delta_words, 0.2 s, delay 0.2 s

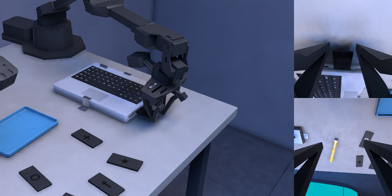R -294 458 660, 0 100 -3, 46 2 89, 66. L 63 611 952, -14 98 12, -58 2 -82, 42. Camera 634, 3 51 86, 100 -6 0

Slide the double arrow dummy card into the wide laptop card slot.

L right 1 down 1 near 1 tipaway 0 close 22
